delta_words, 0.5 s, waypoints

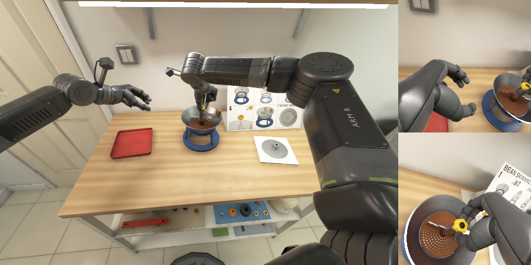R 18 355 547, 1 100 0, 42 0 91, 21, tips 15 28 124, 24 65 125, 6 63 125, -10 40 61, -21 40 55. L -197 306 490, 68 71 18, 25 0 -97, 40, tips 15 -19 124, 24 -74 125, 7 -75 125, -10 -41 66, -21 -39 60. Base. Head -20 41. Camera 550, 1 68 73, 100 -1 0

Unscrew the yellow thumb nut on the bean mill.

R left 1 ccw 61 close 16t501514497i499490498m500493498r500500497l500501497 L away 1 open 1t500500500i500500500m500500500r500500499l501500499 B500500500
